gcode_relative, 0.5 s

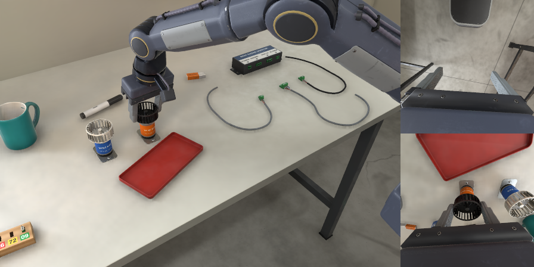R 324 -758 877, -2 -27 -96, 100 -8 0, 59. L 445 -3 1117, 0 0 -100, 0 100 0, 110. Camera 690 -163 1389, -52 -56 -65, -74 67 1

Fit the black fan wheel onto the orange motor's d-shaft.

T1 G91 G1 X-0.1 Y0.6 Z-11.0 A0.0 B0.0 C0.0 S42.7
T2 G91 G1 X-0.1 Y1.1 Z0.0
